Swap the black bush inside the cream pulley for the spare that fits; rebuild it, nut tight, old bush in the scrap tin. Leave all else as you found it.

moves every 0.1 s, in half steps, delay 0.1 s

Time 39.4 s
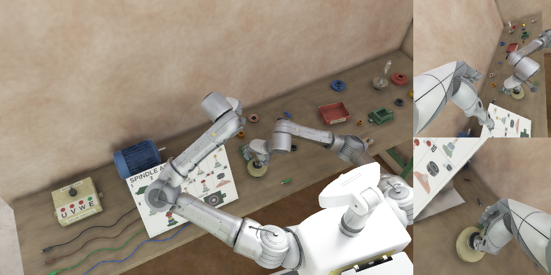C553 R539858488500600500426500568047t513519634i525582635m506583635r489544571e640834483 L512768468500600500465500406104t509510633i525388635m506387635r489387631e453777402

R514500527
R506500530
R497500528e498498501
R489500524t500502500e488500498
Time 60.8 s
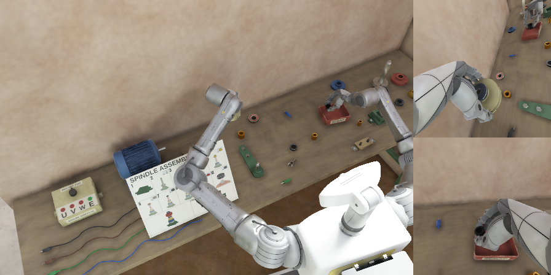C553 R635855565454589503506500600020t515530634i526566636m507567635r489546560e701837467 L512820529500600500462500408079t511496634i525401636m507402636r489406631e472804430

Rt498508498i500498499 Lt500464496
Rt498507498r500500501 Lt500464496
Rt498507498m499496498 Lt500464496
Rt498509498m499495498 Lt500464496
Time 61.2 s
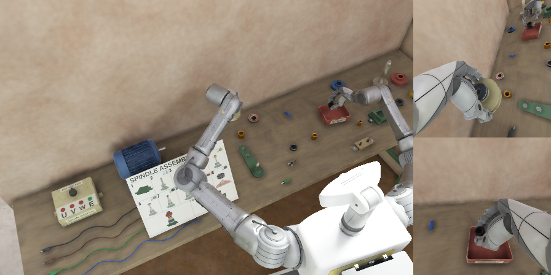C553 R637855566455589503507500600020t515530634i526566635m507567635r489546560e701837468 L512820529500600500462500408079t511496634i525401636m507402636r489406631e472804430

Rt499512497i499497499m500494497 Lt500464496
Rt499514496i499495499m500493497 Lt500464496
Rt499514496 Lt500464496
Rt499514496i499494499m499492497r500500499 Lt500464496
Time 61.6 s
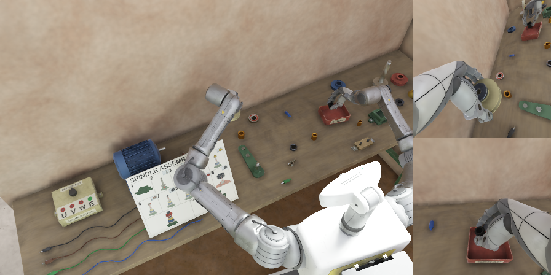C553 R637855566455589503507500600020t515531634i526566635m507567635r489546561e701837468 L512820529500600500462500408079t511496634i525401636m507402636r489406631e472804430

Rt499514496 Lt500464496
R498498496t499513496i499495498 Lt500464496
Rt498512497 Lt500464496
Rt498511497m500493497 Lt500464496
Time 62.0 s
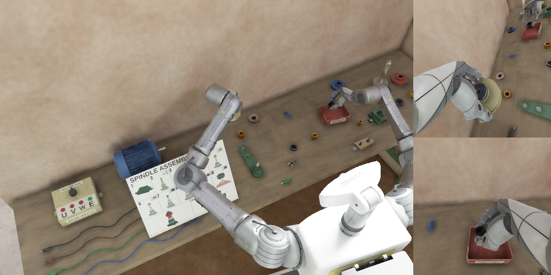C553 R637855566455589503507500600019t515531634i526566635m506567635r489546560e701837468 L512820529500600500462500408079t511496634i525401636m507402636r489406631e472804430

Rt498513497 Lt500464496
Rt499515496m500492497 Lt500464496
Rt499515496i499495499 Lt500464496
R503510501t498515496 Lt500464496
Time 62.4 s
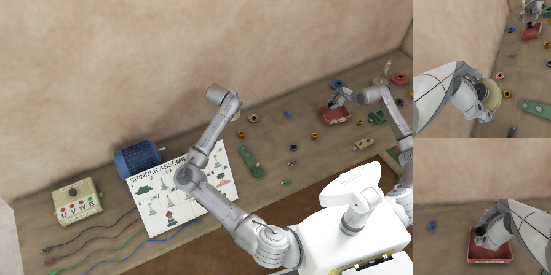C553 R637855566455589503507500600019t515531634i526566635m507567635r489546560e701837468 L512820529500600500462500408079t511496634i525401636m507402636r489406631e472804430

R506530508500502500500t498515496 Lt500464496
R505548513500504500500t498513497 Lt500464496
R504558509t498512497i500495499 Lt500464496
R503558501t498511497i500496499m500493497 Lt500464496
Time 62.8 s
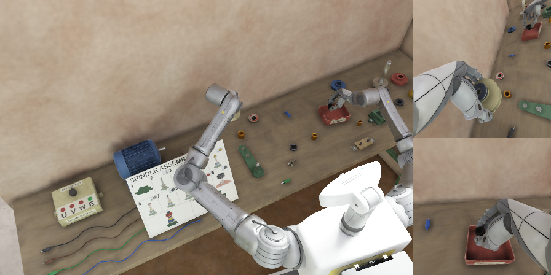C553 R638862569455589503509501600020t515531634i526566636m507567635r489546560e699840467 L512820529500600500462500408079t511496634i526401636m507402636r489406631e472804430

R501550497t498510497e489528489 Lt500464496m499511498
R501534497t497509498i499498499m500494498 Lt500464496
Rt497508498m499495498 Lt500464496m500511499
Rt497509498 Lt500464496i497522499
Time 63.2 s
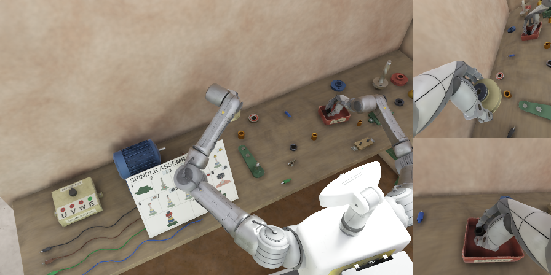C553 R638872569455589504509501600020t515530634i526566636m507567635r489546560e698844465 L512820529500600500462500408079t511496634i525401636m506402635r489406631e472804430

Rt498510498 Lt500464496
Rt498512497i500497499m500494498 Lt500464496
R498502496t499506499i500498500m500497499 Lt500464496m500510499
R499504498t500499500i500499500m500499500 Lt500464496i497521500
